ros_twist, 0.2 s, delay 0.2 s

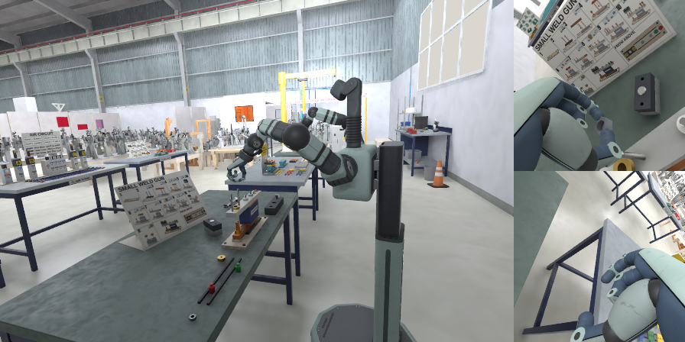R 510 -409 314, 0 0 -100, 98 -20 0, 26, tips 13 13 91, 13 66 91, 5 37 62, -8 34 55. L 474 349 253, 1 0 -100, -95 -30 -1, 6, tips 14 -25 90, 15 -51 92, 5 -38 53, -9 -36 47. Base. Camera -180 1278 518, 50 -85 -19, -87 -50 -6

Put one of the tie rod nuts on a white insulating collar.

right_twist: {linear: {x: 0.000, y: 0.000, z: 0.000}, angular: {x: 0.00, y: 0.00, z: 0.00}}
right_gripper: {position: 0.026}
right_thumb: {thumb_x: 0.000, thumb_y: 0.000, thumb_z: 0.000}
right_index: {index_x: 0.000, index_y: 0.000, index_z: 0.000}
right_middle: {middle_x: 0.000, middle_y: 0.000, middle_z: 0.000}
right_ring: {ring_x: 0.000, ring_y: 0.000, ring_z: 0.000}
left_twist: {linear: {x: 0.000, y: 0.000, z: 0.000}, angular: {x: 0.00, y: 0.00, z: 0.00}}
left_gripper: {position: 0.000}
left_thumb: {thumb_x: 0.000, thumb_y: 0.000, thumb_z: 0.000}
left_index: {index_x: 0.000, index_y: 0.000, index_z: 0.000}
left_middle: {middle_x: 0.000, middle_y: 0.000, middle_z: 0.000}
left_ring: {ring_x: 0.000, ring_y: 0.000, ring_z: 0.000}
cmd_vel: {linear: {x: 0.084, y: -0.214}, angular: {z: 0.28}}
